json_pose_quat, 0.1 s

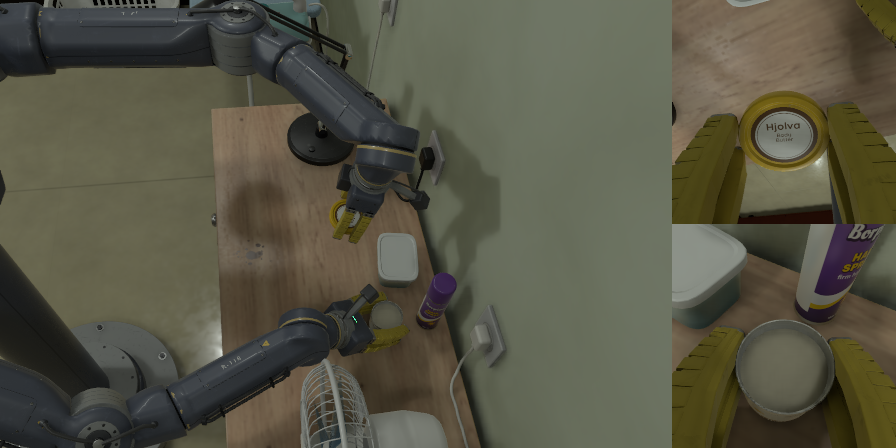R 824 114 28, 62 56 -55, 67 -74 0, 59. L 706 209 214, -18 11 -98, 5 -99 -12, 62. Camera 749 -390 1093, -6 55 -84, 98 21 7
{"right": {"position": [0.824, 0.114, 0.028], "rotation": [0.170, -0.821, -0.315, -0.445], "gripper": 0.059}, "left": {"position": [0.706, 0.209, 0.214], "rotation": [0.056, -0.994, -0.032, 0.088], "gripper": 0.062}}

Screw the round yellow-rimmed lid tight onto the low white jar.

{"right": {"position": [0.822, 0.115, 0.034], "rotation": [0.172, -0.819, -0.319, -0.444], "gripper": 0.049}, "left": {"gripper": 0.050}}
